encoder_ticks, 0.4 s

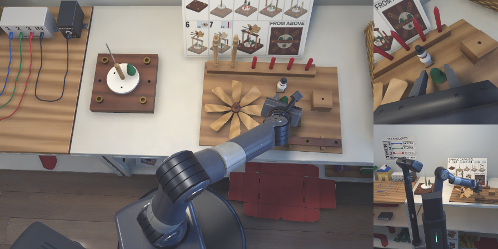R joints 72 23 92 53 32 -73, 318 -489 55, 60 -46 -66, -60 -80 1, 39. Torso joints 273. Base. Camera -74 -130 1156, 34 -3 -94, -27 -96 -7
2868,2313,3099,2646,2417,1220,39,273,0,0,2048

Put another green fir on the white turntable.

2867,2314,3099,2646,2415,1220,18,273,0,0,2048
